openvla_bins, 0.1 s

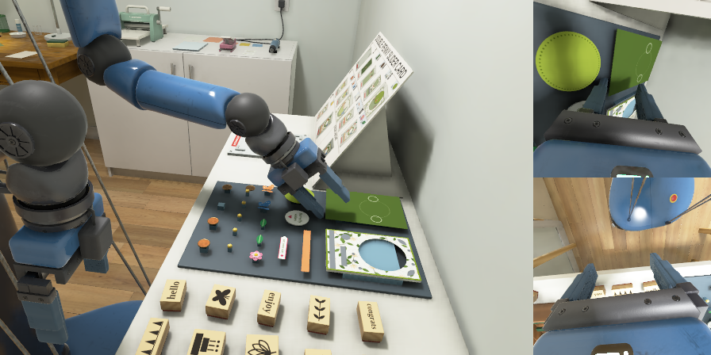R -229 141 440, -12 85 52, 6 -51 86, 94. L 119 46 682, 68 68 28, 72 -53 -45, 50. Base. Camera 1226, 4 -86 -52

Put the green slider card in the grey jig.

128 128 128 128 128 128 255 131 128 128 127 131 121 136 128 128 128
